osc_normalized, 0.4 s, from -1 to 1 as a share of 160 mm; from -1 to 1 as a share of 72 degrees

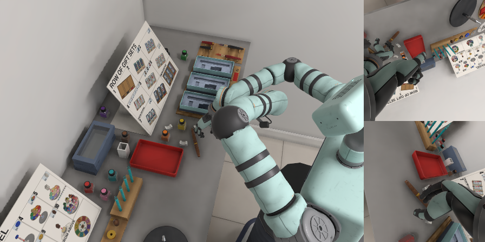R 500 -96 66, -10 -16 -98, 67 71 -19, 25, tips 13 21 104, 20 59 105, 5 58 105. L 438 17 317, 65 71 26, -36 -1 93, 0, tips 54 -80 66, 19 -41 58, 4 -41 60. Base. Camera 161 596 1142, 34 -51 -79, -83 -55 0

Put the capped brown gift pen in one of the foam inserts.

[0.117, 0.232, -0.164, 0.076, -0.098, -0.034, 0.37, 0.000, 0.000, 0.000, 0.000, 0.000, 0.000, 0.000, 0.000, 0.000, 0.000, 0.000, 0.000, 0.000, 0.000, 0.000, 1.00, 0.000, 0.000, 0.000, 0.000, 0.000, 0.000, 0.000, 0.000, 0.000, 0.000, 0.000, 0.000]
